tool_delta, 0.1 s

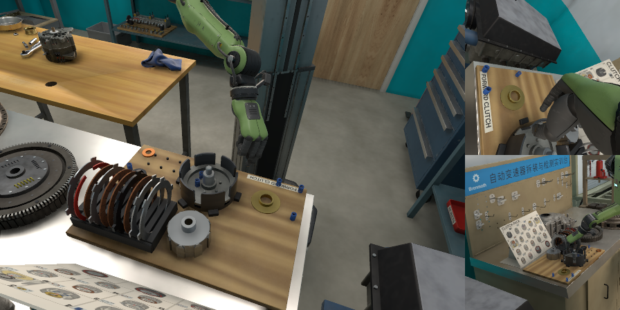R 64 481 543, -19 98 -9, 43 0 -90, 15, tips 15 26 124, 15 68 125, 6 43 74, -10 40 66. Base. Camera 617, 5 66 75, 100 -7 0

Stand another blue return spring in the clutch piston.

R548514489500505502501t500501500i500500500m500500499r500500500
